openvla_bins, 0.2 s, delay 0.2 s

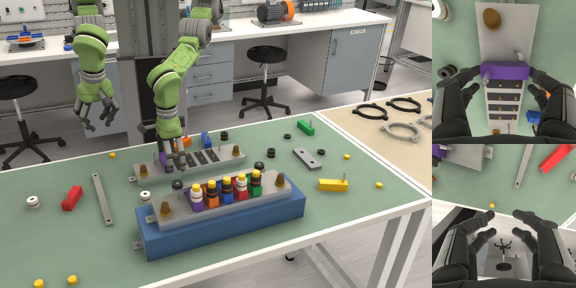R -349 -66 1092, -15 75 65, -78 32 -54, 30, tips 18 -23 146, 18 23 147, -18 23 146, -18 -23 146. L -138 44 1138, 1 86 52, -37 -48 80, 75, tips 18 46 146, 18 -45 146, -18 -55 147, -18 54 147. Base. Camera 680, 0 -85 -52

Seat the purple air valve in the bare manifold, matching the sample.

128 128 128 128 128 128 62 128 128 128 128 128 128 128 128 128 128 128 128 128 128 128 128 128 128 206 128 133 127 128 125 127 128 128 128 128 128 128 128 128 128
